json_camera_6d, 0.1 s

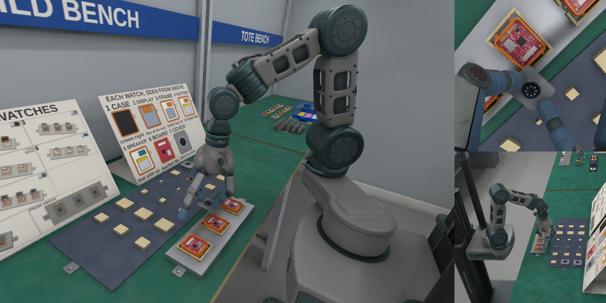R -49 128 640, -14 93 34, -87 -29 41, 30, tips 0 -24 158, 116 0 145, 0 25 158, -120 0 142. Base. Camera 1253, 9 -90 -42
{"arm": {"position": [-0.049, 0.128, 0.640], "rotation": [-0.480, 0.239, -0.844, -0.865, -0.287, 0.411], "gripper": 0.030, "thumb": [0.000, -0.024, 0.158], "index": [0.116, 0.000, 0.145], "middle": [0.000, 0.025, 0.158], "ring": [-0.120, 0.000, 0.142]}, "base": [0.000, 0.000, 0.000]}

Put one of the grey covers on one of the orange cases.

{"arm": {"position": [-0.058, 0.150, 0.592], "rotation": [-0.477, 0.235, -0.847, -0.867, -0.283, 0.410], "gripper": 0.014, "thumb": [0.000, -0.022, 0.157], "index": [0.116, 0.000, 0.145], "middle": [0.000, 0.021, 0.156], "ring": [-0.120, 0.000, 0.142]}, "base": [0.000, 0.000, 0.000]}
